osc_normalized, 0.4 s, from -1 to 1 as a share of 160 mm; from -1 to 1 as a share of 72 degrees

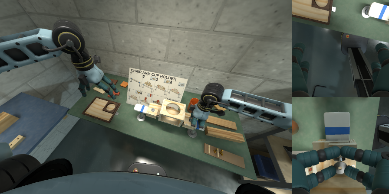R 392 -239 190, -2 -8 -100, -98 22 0, 0, tips 19 -7 108, 19 7 108, -19 14 109, -19 -15 109. L 388 239 373, 0 0 -100, 0 -100 0, 112, tips 19 66 131, 19 -66 131, -19 -66 131, -19 66 131. Base. Camera 128 8 697, 62 7 -78, 11 -99 0

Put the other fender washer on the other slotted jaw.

[-0.003, 0.000, -0.070, 0.000, 0.000, 0.000, 1.00, 0.000, 0.000, 0.000, 0.000, 0.000, 0.000, 0.000, 0.000, 0.000, 0.000, 0.000, 0.000, 0.000, 0.000, 0.000, 0.000, 0.000, 0.000, -1.00, 0.000, 0.000, 0.000, 0.000, 0.000, 0.000, 0.000, 0.000, 0.000, 0.000, 0.000, 0.000, 0.000, 0.000, 0.000]
